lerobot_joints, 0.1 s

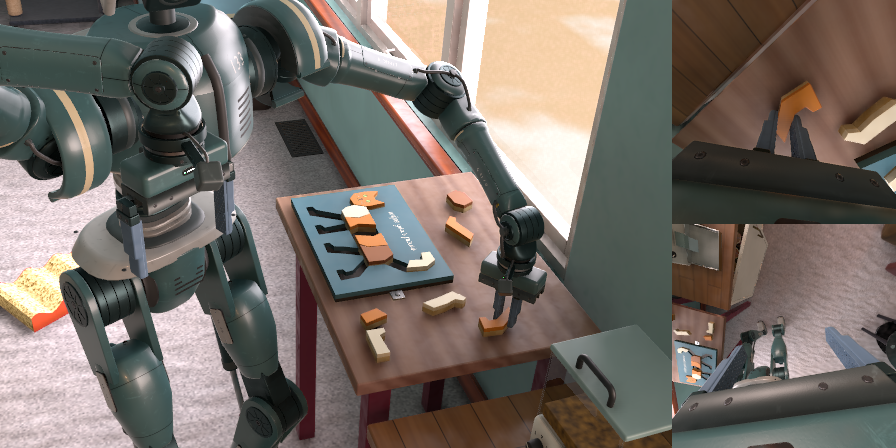R joints -20 137 39 106 -45 87 -141, 386 -250 494, 0 0 -100, 0 -100 0, 110. L joints 52 58 -82 74 -104 61 -63, 445 419 20, -1 0 -100, -99 -15 0, 18. Torso joints 454. Base. Camera 1052 -715 1070, -56 61 -56, 72 69 3
{"right_j1.pos": -19.8, "right_j2.pos": 137.4, "right_j3.pos": 39.1, "right_j4.pos": 106.1, "right_j5.pos": -45.1, "right_j6.pos": 86.6, "right_j7.pos": -140.6, "right_grip.pos": 100, "left_j1.pos": 51.6, "left_j2.pos": 58.0, "left_j3.pos": -82.1, "left_j4.pos": 74.4, "left_j5.pos": -103.7, "left_j6.pos": 61.2, "left_j7.pos": -62.6, "left_grip.pos": 16, "t1.pos": 453.6, "forward.pos": 0.0, "left.pos": 0.0, "turn_left.pos": 0.0}

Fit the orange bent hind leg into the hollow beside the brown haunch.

{"right_j1.pos": -19.8, "right_j2.pos": 137.4, "right_j3.pos": 39.1, "right_j4.pos": 106.1, "right_j5.pos": -45.1, "right_j6.pos": 86.6, "right_j7.pos": -140.6, "right_grip.pos": 100, "left_j1.pos": 52.4, "left_j2.pos": 59.2, "left_j3.pos": -81.8, "left_j4.pos": 76.3, "left_j5.pos": -103.7, "left_j6.pos": 62.4, "left_j7.pos": -62.0, "left_grip.pos": 12, "t1.pos": 453.6, "forward.pos": -0.1, "left.pos": 0.0, "turn_left.pos": 0.0}
